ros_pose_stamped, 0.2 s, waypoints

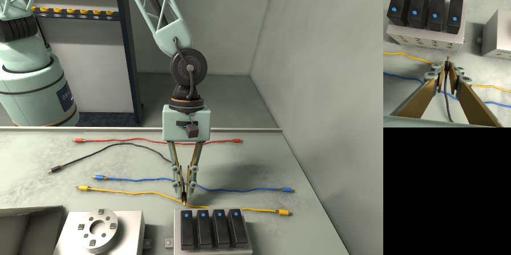R 713 -604 66, 0 -41 -91, -100 0 0, 13. Camera 683 -938 599, 8 75 -66, 100 -6 6
pose: {position: {x: 0.7133, y: -0.6037, z: 0.0658}, orientation: {x: 0.692, y: -0.691, z: 0.147, w: 0.149}}
gripper: {position: 0.0135}

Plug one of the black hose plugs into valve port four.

pose: {position: {x: 0.7134, y: -0.6034, z: 0.0659}, orientation: {x: 0.692, y: -0.691, z: 0.147, w: 0.150}}
gripper: {position: 0.0000}
